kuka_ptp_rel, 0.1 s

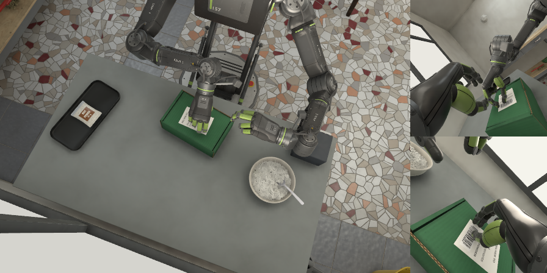R joints 71 10 -73 101 23 -90 70, 529 59 100, 25 3 -97, 96 14 25, 13, tips 14 34 124, 24 62 126, 6 62 126, -10 40 66, -21 39 60. L joints 55 42 -31 72 -43 83 106, 510 177 203, 4 -76 -65, 8 65 -76, 40, tips 15 -20 124, 23 -74 126, 6 -75 125, -10 -40 66, -21 -39 59. Torso joints 330. Base. Camera 893 154 1134, -30 -7 -95, -34 94 4

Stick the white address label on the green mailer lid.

R: PTP_REL {A1 0.71, A2 1.02, A3 1.19, A4 1.92, A5 1.18, A6 -1.50, A7 -0.48}
R: GRIP(28.0)
R: SET_thumb({thumb_x 0.2, thumb_y -7.0, thumb_z 0.4})
R: SET_index({index_x 0.0, index_y 6.5, index_z 0.0})
R: SET_middle({middle_x 0.0, middle_y 6.4, middle_z 0.0})
L: PTP_REL {A1 -0.08, A2 0.09, A3 0.04, A4 0.28, A5 0.01, A6 -0.13, A7 0.09}
